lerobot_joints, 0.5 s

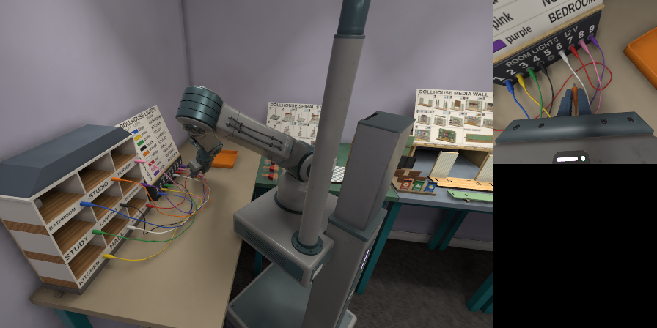R joints -72 56 -65 133 -55 -41 88, 524 138 863, 56 9 -83, 16 -99 0, 10. Torso joints 516. Base. Camera -278 612 1426, 61 -62 -49, -71 -71 2
{"j1.pos": -72.4, "j2.pos": 56.1, "j3.pos": -64.9, "j4.pos": 133.1, "j5.pos": -55.4, "j6.pos": -40.5, "j7.pos": 88.1, "grip.pos": 9, "t1.pos": 515.9, "forward.pos": 0.0, "left.pos": 0.0, "turn_left.pos": 0.0}

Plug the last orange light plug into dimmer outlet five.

{"j1.pos": -64.1, "j2.pos": 67.0, "j3.pos": -62.4, "j4.pos": 127.3, "j5.pos": -44.7, "j6.pos": -65.3, "j7.pos": 64.2, "grip.pos": 0, "t1.pos": 516.3, "forward.pos": 0.2, "left.pos": 0.0, "turn_left.pos": 0.0}
